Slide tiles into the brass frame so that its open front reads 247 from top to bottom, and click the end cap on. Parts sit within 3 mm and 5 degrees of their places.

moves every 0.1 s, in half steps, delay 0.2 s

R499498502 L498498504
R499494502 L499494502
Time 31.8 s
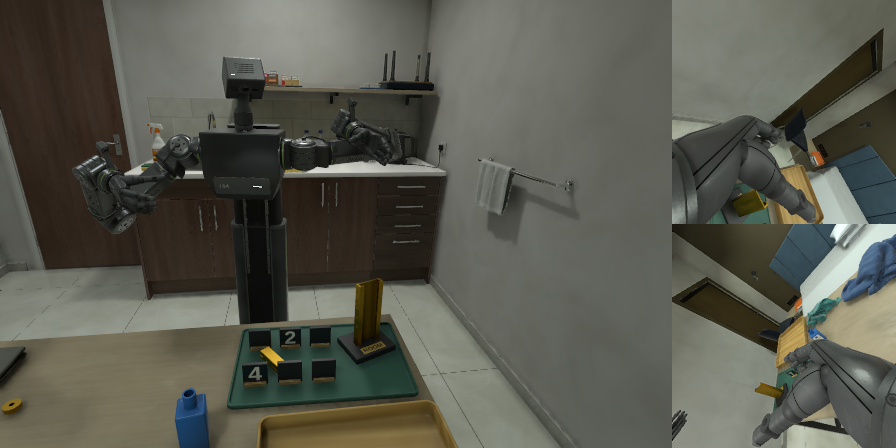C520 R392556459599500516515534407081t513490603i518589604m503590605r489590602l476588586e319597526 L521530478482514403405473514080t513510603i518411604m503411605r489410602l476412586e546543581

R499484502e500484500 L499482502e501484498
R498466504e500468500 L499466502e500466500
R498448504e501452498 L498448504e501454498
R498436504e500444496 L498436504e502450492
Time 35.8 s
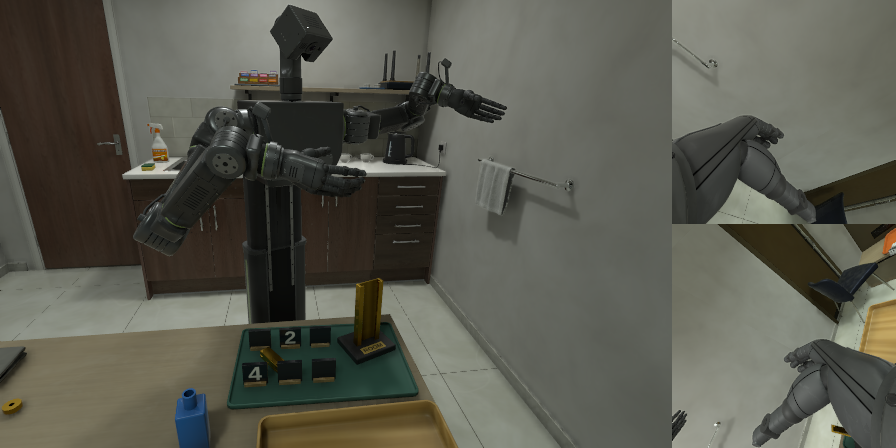C520 R503529414574500567563534430081t513490603i518589604m503590605r489590602l476588586e407571431 L602503501538514408413473460080t513510603i518411604m503411605r489410602l476412586e567517601

hold
Ri501500500r500487501l500496502
Ri502500500m501500500r500463494l502476506
Rm502500500r502448471l505451493
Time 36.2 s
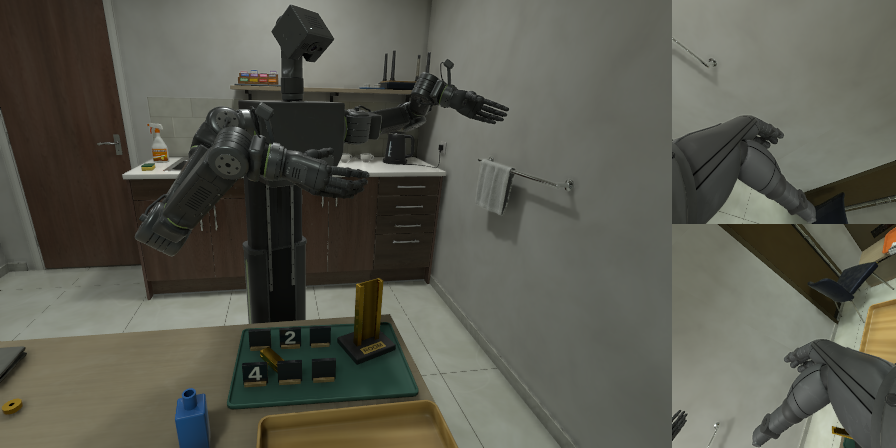C520 R504529414574500567563534430081t513490603i518589604m503590605r489589602l476588586e407571431 L603504500538515408413473460080t513510603i518411604m503411605r489410602l476412586e568517601

Rr502461456l506451469
Rr502485465l504474462
Rr501497484l501494472
Rr500500497l500501490
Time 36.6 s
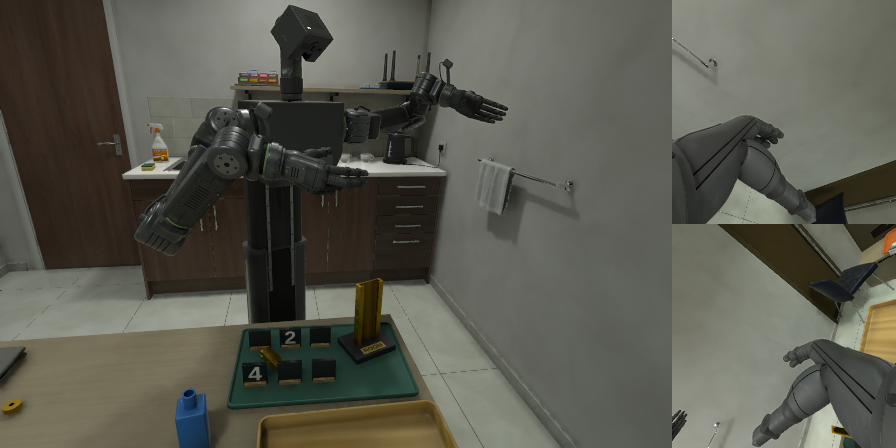C520 R504529414574500567563534430081t513490603i520589604m505590605r491534567l482533569e407571431 L603503500538514408413473460080t513510603i518411604m503411605r489410602l476412586e568517601

Rr500499496l500500497
R498498504r500500498l500500499
R500494509504496497500r500500498l500500499
R504486518508492493500r500500499e500494496
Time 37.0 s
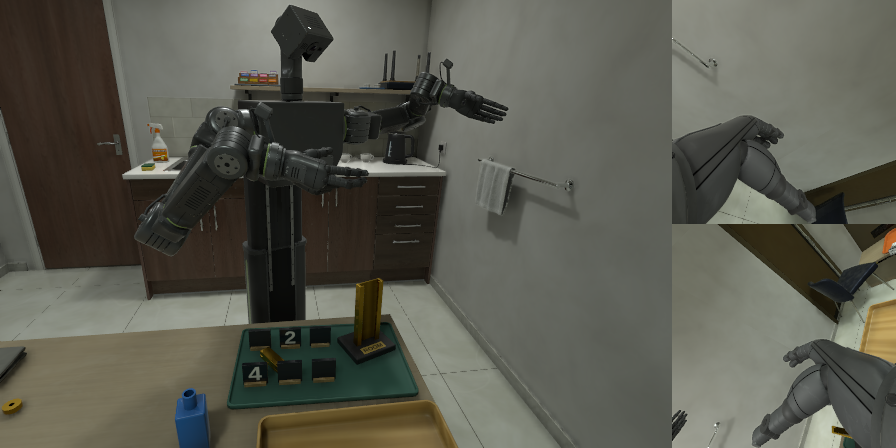C520 R504529414574500567563534430081t513489603i520589604m505590605r492534557l482532551e407571431 L603503500538514408413473460080t513510603i518411604m503411605r489410602l476412586e568517601

R507476529515486488500e499490493
R510464537522480484500r500500499e499484488
R512456542530476482500e501482485
R512448545538472479500e502478483
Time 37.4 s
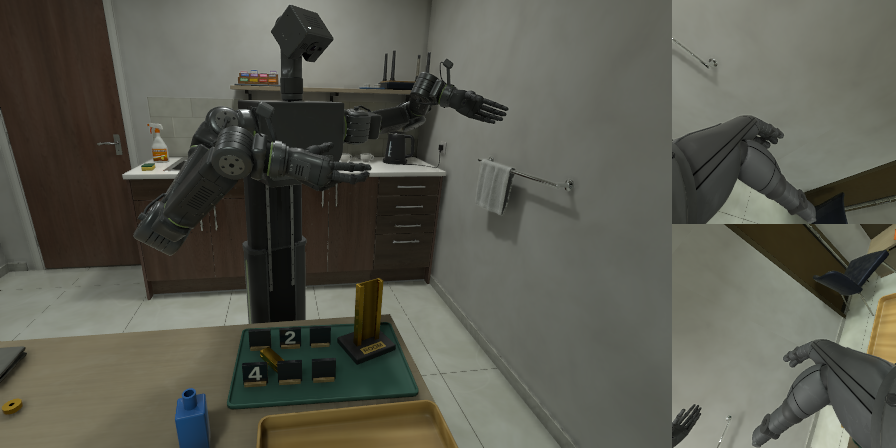C520 R505526417570493571568535436081t513489603i520589604m505590605r492534556l482532551e407570431 L603503500538514408413473460080t513510603i518411604m503411605r489410602l476412586e568517601

R512442545546470477500e500476482
R510436537558470476500e500474482
R509434525568472479500e499470481
R511434506579476483500e500468479
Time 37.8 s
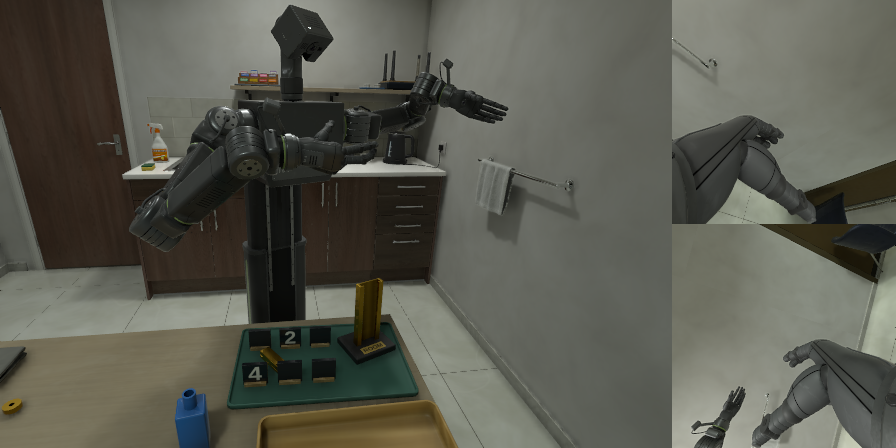C520 R507516425555468577582538457081t513489603i520589604m505590605r492534556l482532551e407566428 L603503500538514408413473460080t513510603i518411604m503411605r489410602l476412586e568517601

R515442485587480489500e500466479
R520456461597486497500e497464480
R529476436605492506500e494460481
R538504416612500516500e491458482
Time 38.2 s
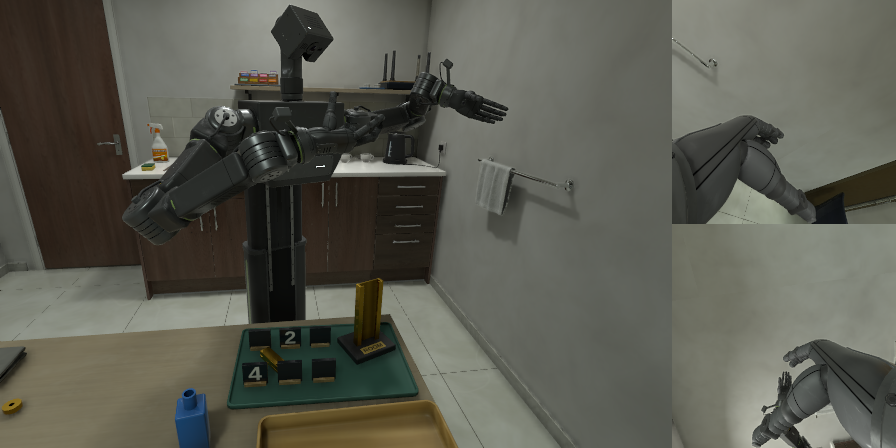C520 R510504425541430559590543489081t513489603i520589604m505590605r492534556l482532551e407561424 L603503501538514408413473460080t513510603i518411604m503411605r489410602l476412586e568517601

R543536401615506527500e489456483
R543574392618512537500e488458485
R537612391620516547500e485456485
R525646396620520556500
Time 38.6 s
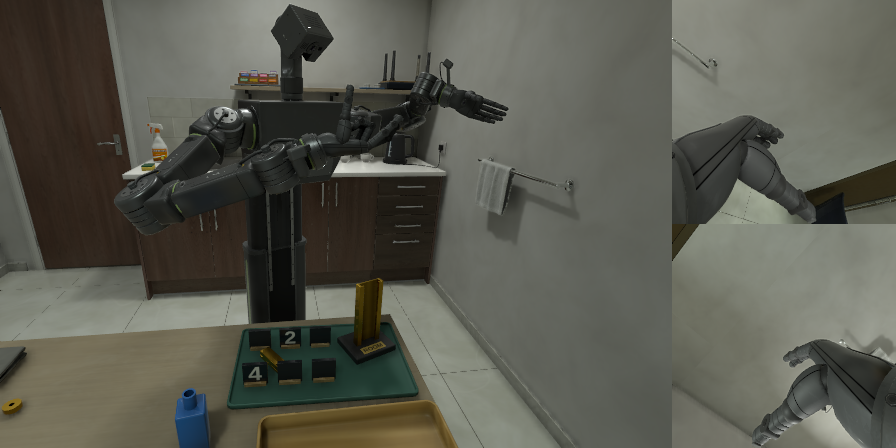C520 R517505408549413505585548521081t513489603i520589604m505590605r492534556l482532551e406554421 L603503500538514408413473460080t513510603i518411604m503411605r489410602l476412586e568516601

R508674412617522561500e481454490
R488692433614524567500e481456492
R465700459612522570500e483456493
R445696485609520571500
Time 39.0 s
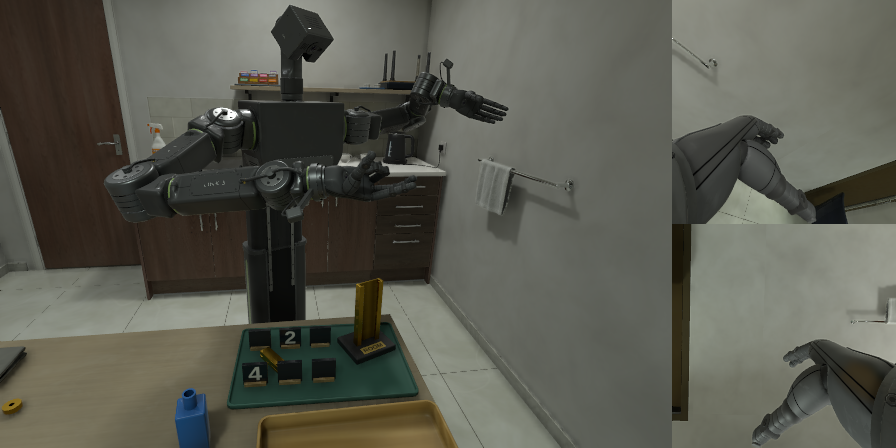C520 R522532389569451446572550548081t513489603i520589604m505590605r492534556l482532551e403547419 L603503500538514408413473460080t513510603i518411604m503411605r489410602l476412586e568517601

R430680508606518569500
R422656529599516566500e491464495
R423624543593512560500e497464494
R426590551586508556500e505462491
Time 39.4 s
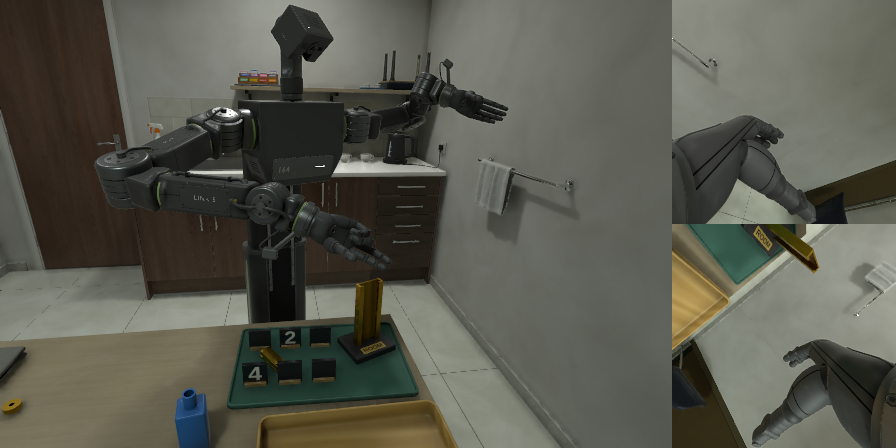C520 R513568385567523429560540569081t513489603i520589604m505590605r492534556l482532551e400540418 L603503500538514408413473460080t513510603i518411604m503411605r489410602l476412586e568517601

R435556554578504550500e509466491
R445524553570500543500e517464489
R459500548560498536500e519466490
R467484541550496529500e522468489
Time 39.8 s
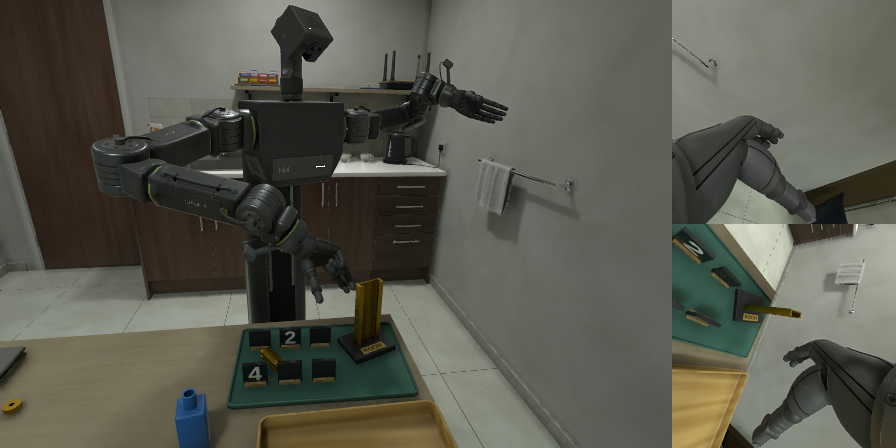C520 R500585394547573451554521582081t513489603i520589604m505590605r492534556l482532551e399534417 L603503500538514408413473460080t513510603i518411604m503411605r489410602l476412586e568517601

R475478534540494523500e521474491
R482478526532494517500e517482493 Le501498498
R488480519521496511500e511488497
R493488512512498507500e508494497
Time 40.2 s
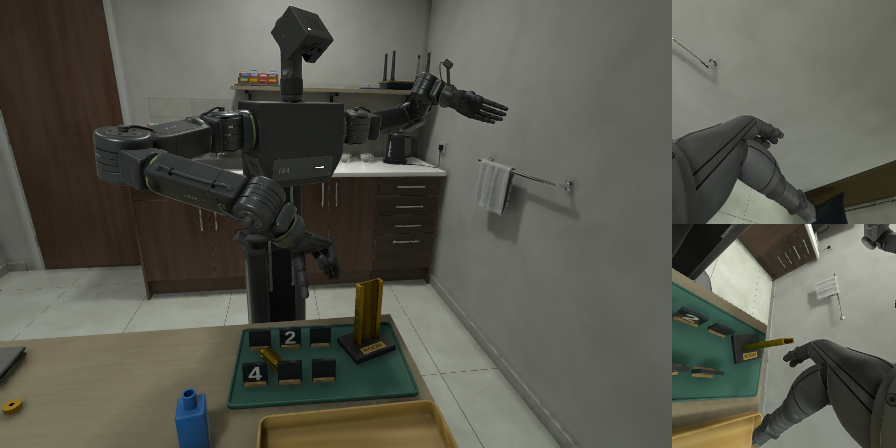C520 R493584402533591476549505587081t513489603i520589604m505590605r492534556l482532551e402528416 L603503500538514408413473460080t513510603i518411604m503411605r489410602l476412586e568517600

Re503496499
R498498504
hold
hold
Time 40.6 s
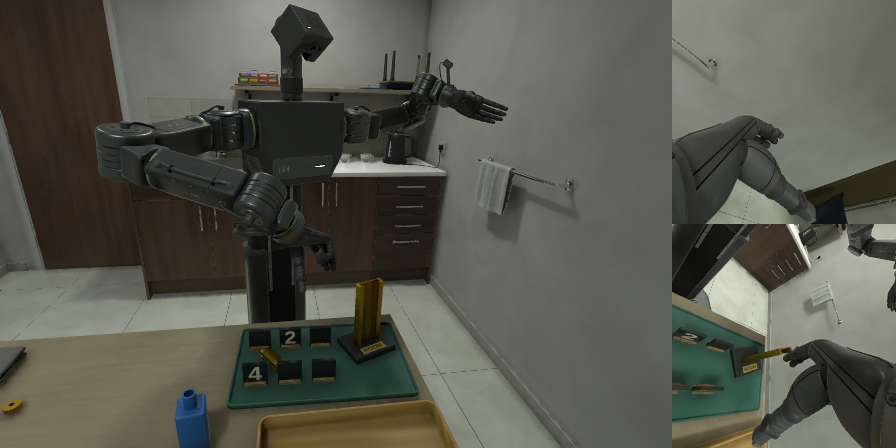C520 R492583404530594484548500588081t513489603i520589604m505590605r492534556l482532551e403526415 L603503500538514408413473460080t513510603i518411604m503411605r489410602l476412586e567516601

hold
hold
hold
R496498503
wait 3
R497502501500498500500t500505501i500492501m500495500 L498502499497500505500t500495501i500505501m500505500r500505500l500503502
R499506502500496500500t500510501i500487501m500489500 L497508496494500511500t500490501i500510501m500511500r500511500l500508504
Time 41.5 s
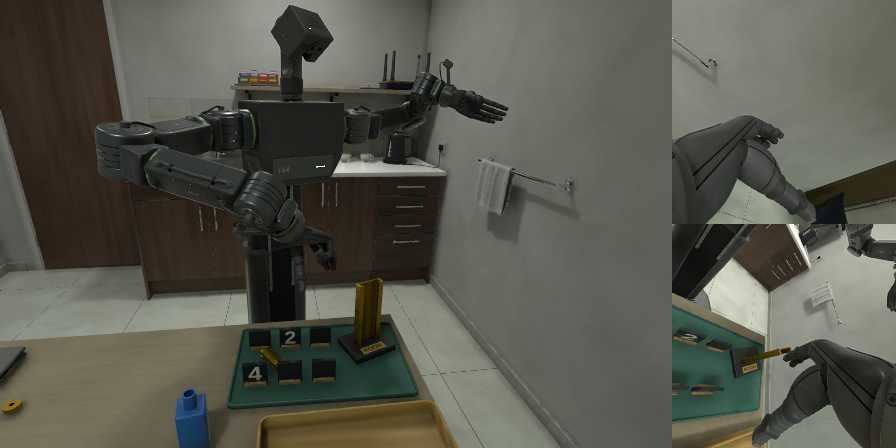C520 R492582404530594484548500588081t513489603i520589604m505590605r492534556l482532551e403526415 L603503500538514408413473460080t513510603i518411604m503411605r489410602l476412586e568516601

R501516503500492500500t500511501i500487500m500488500 L497516489487498520500t500492501i500512501m500512500r500512500l500509504e505488496
R503524504501488503500t500512500i500489500m500488500 L496526482481496531500t500495500i500504500m500505500r500505500l500507503e508482489
R503534504501482503500t500512500i500488500m500488500 L496538473474494545500t500495500i500503500m500504500r500504500l500501501
R504542505500478504500t500512500i500488500m500488500 L494548465467492559500t500495501m500501500l500501501
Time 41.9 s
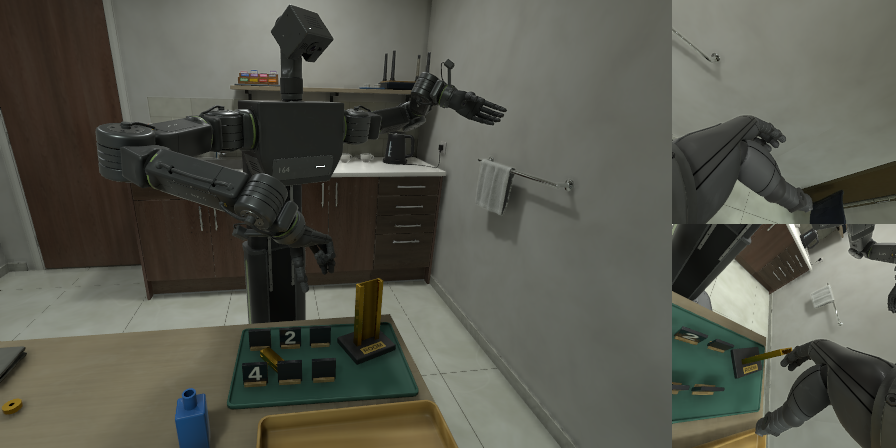C520 R492584404530594484546500589067t513499605i520576605m505580605r492534556l482532551e404527415 L603505500537513408414466461068t513502605i518421606m503420605r489420602l476419589e568516600

R504548505501474503500t500512500i500488500m500488500 L492562460462486573500t500483500i500509500m500506500
R506550505501472503500t500511500m500488500 L488572453460480585500t500497500i500501500m500501500
R505550507499470502500t500510500i500495500m500495500 L486580450460474594500t500488499i500506500m500504500
R505550507499470502500t500503500i500497500m500495500 L481584447461468599500t500508499i500496500m500499500
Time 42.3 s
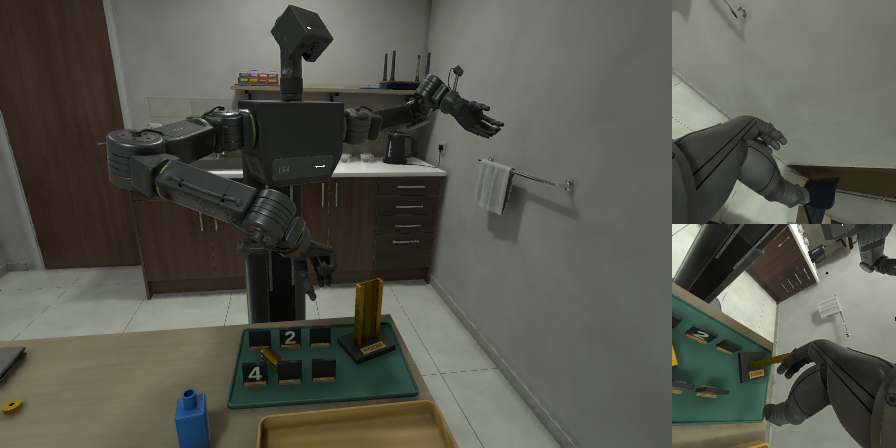C520 R493591405530595489535500594038t513513605i520562605m505565605r492534556l482532551e409530414 L602512494538508408433434466056t513494605i518426606m503424605r490424602l476422591e572515596

R503548506500470500500t500504500 L475588448466462599500
R503548506501470498500t500507498i500496499m500495498r500500499l500500499e544522498 L472588449472458601500m500498500
R503550506501472498500t500502500i500499500m500499500r500501500 L470590450476454601500
R504552505499472497500r500500501 L465588450481452601500t500501500
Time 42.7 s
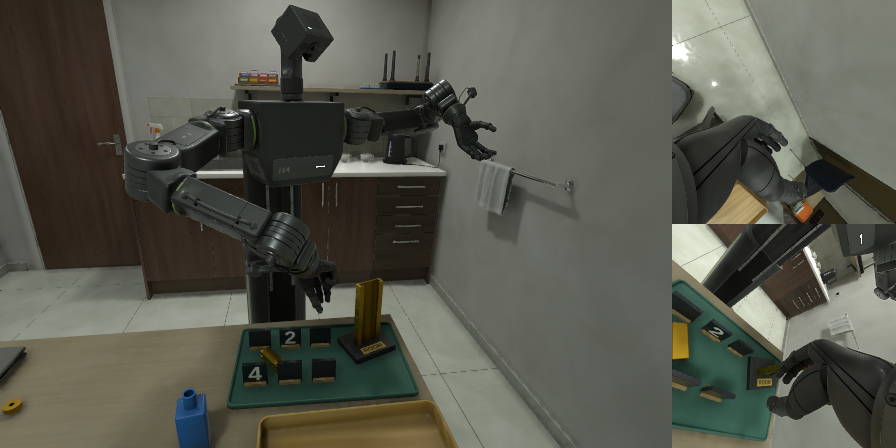C520 R495599406531595494517500599023t513521605i520556605m505557605r492534556l482532551e416535414 L600527485549512414486403479055t513494605i518425606m503426605r490424602l476422591e579519587

R504554505499476497500r500500501 L462586453486448599500
R502556505499478497500 L458584455494446598500
R502558505499482497500 L455584456499444597500e521526443
R501558503499486497500 L453582457505444598500
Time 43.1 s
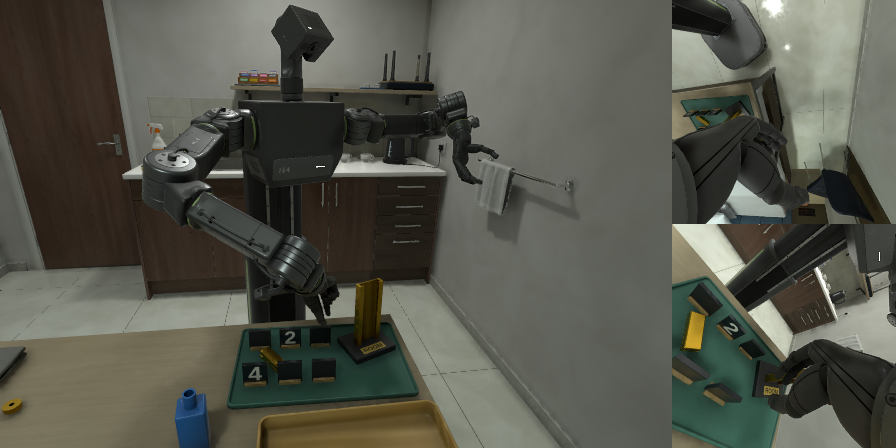C520 R496609407532595500500500600020t513523605i520555605m505556605r492534556l482532550e423540414 L595544476559535427548412497060t513497604i518424606m503425605r490424602l476422591e584524577

R501558503499488497500 L452580459511442596500
R499556502 L449578460515442596500
R499550502498494499500 L446578460520442594500
R499542502 L444576460523442594500
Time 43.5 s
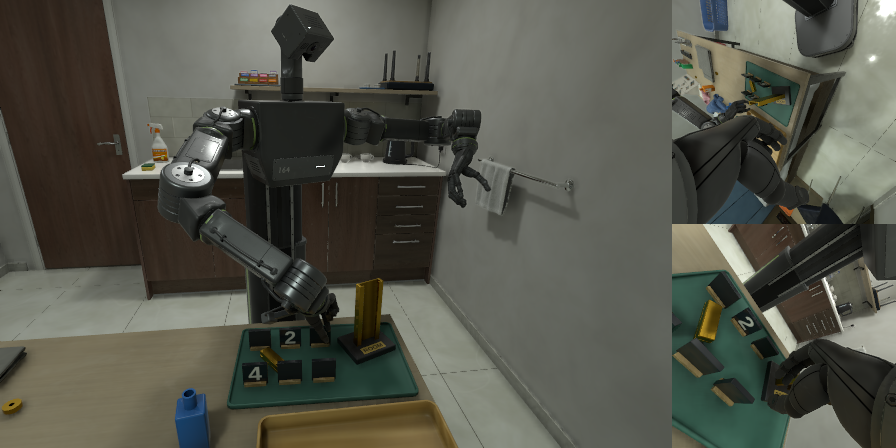C520 R496619407534594503491500600020t513523605i520555605m505556605r492534556l482532550e428546416 L587559469550569447586453520060t513497604i518424606m503425605r490424602l476422591e587529567

R499530502 L444574460529442592500
R497522501 L442572460533442592500
R497512501e512502502 L439570461540444591500
L439568461543446590500
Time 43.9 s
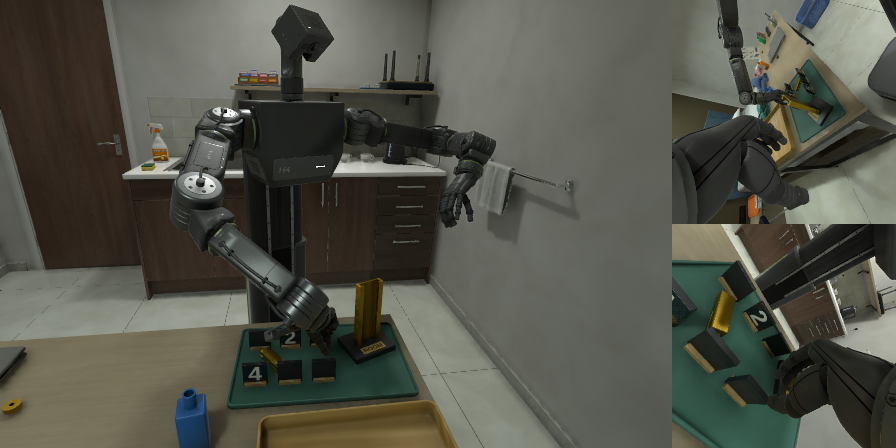C520 R497627407534594504488500599020t513523605i520555605m505556605r492534556l482532550e432551418 L577574462517594471587500549060t513497604i518424606m503425605r490424602l476422591e588536558

L439566461547448588500
L439566461547452586500
L443562463547456579500
L446558465543460572500
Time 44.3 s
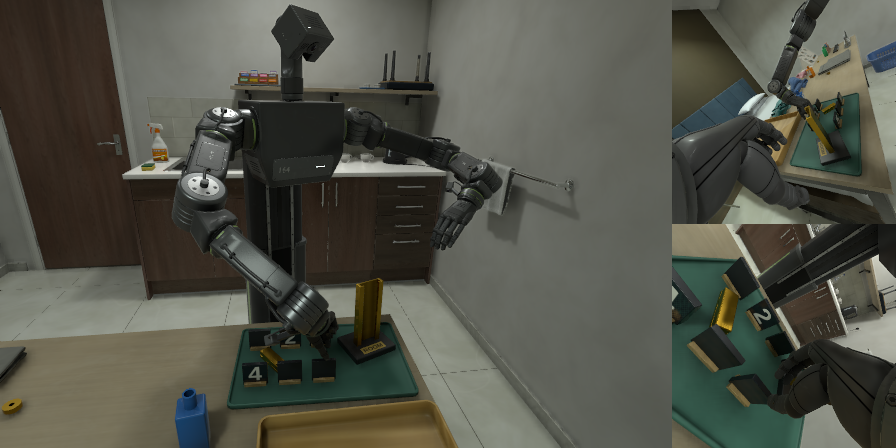C520 R496629407534594504488500599020t513523605i520555605m505556605r492534556l482532550e433551418 L566586456469595493558525578060t513497604i518424606m503425605r490424602l476422591e587545549

L451550469539466563500
L455544474535472554500
L462536478530478543500
L466528482522484532500
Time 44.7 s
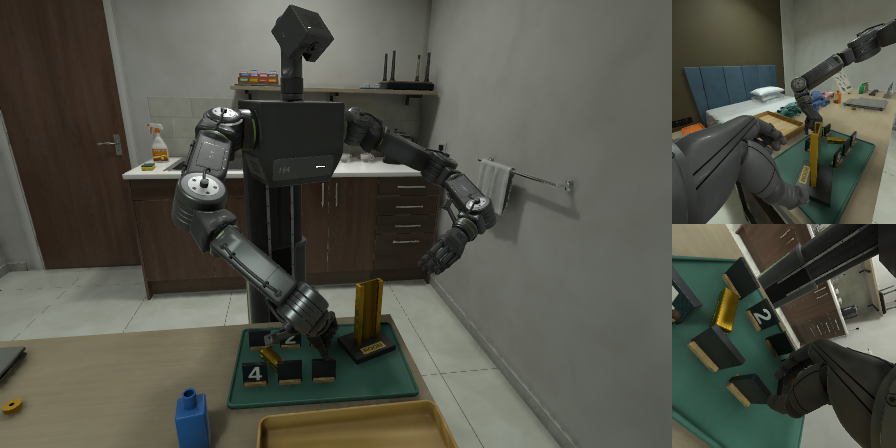C520 R496629407534594504488500599020t513523605i520555605m505556605r492534556l482532550e433551418 L555596450430571504526520595060t513497604i518424606m503425605r490424602l476422591e583555541

L473520488513490518500
L477514492
L484508496
L489502499500500500500
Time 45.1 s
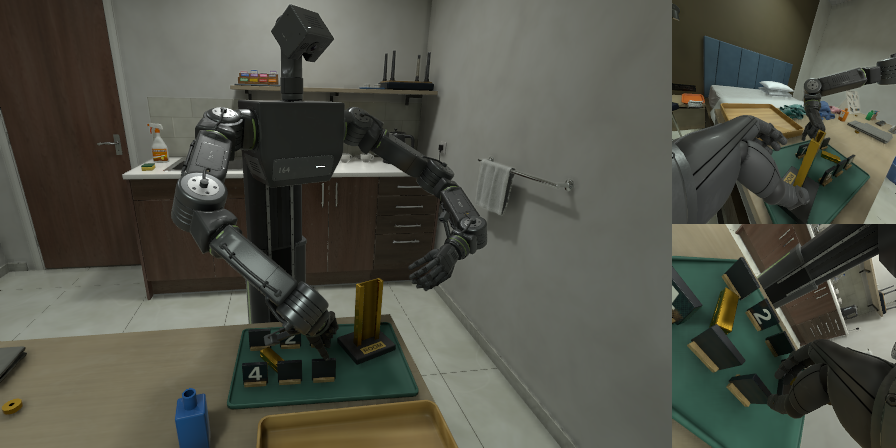C520 R496629407534594504488500599020t513523605i520555605m505556605r492534556l482532550e433551418 L549601446415553505512510599060t513497604i518424606m503425605r490424602l476422591e580561537

hold
L497498501
hold
hold
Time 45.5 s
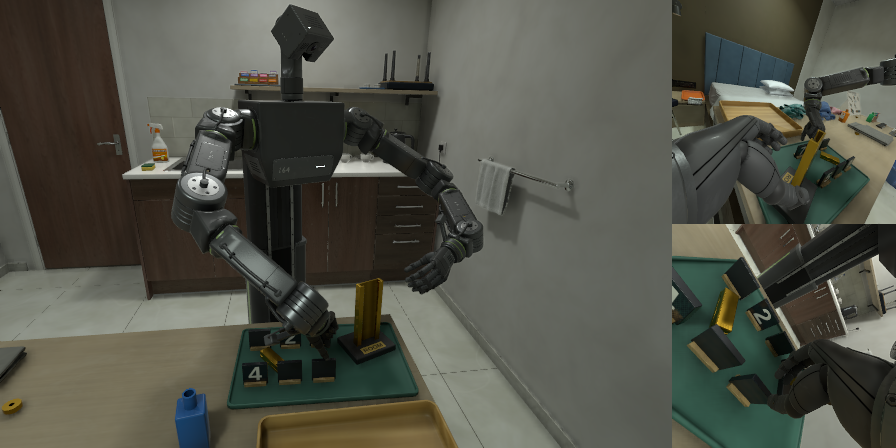C520 R496629407534594504488500599020t513523605i520555605m505556605r492534556l482532550e433551418 L547602445415552505511509599060t513497604i518424606m503425605r490424602l476422591e579562536

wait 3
L496498503
hold
hold
L498498504
hold
hold
R496510500
R492520498
R492532498
